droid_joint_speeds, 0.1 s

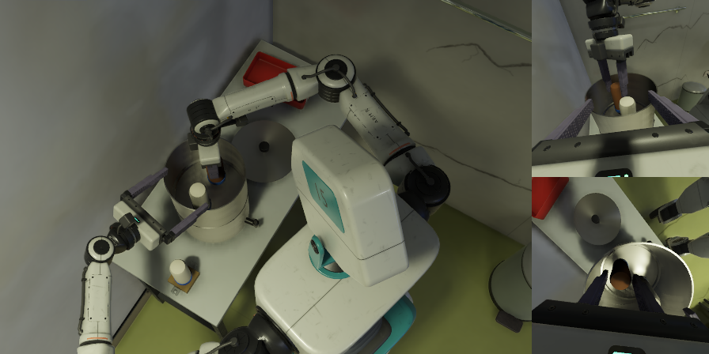R joints 92 14 -96 80 -88 84 -170, 496 -31 252, 1 0 -100, -83 56 0, 57. L joints 54 57 -68 97 139 -48 -81, 471 82 300, 8 -94 -34, -100 -9 0, 128. Torso joints 386. Base. Camera -65 289 1696, 28 -25 -93, -68 -73 -1

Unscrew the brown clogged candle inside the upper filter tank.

[-0.01, 0.02, -0.01, 0.05, -0.04, -0.04, 0.21, 0.56, 0.00, 0.00, 0.00, 0.00, 0.00, 0.00, 0.00, 0.00, -0.002, 0.000, 0.000, 0.00]
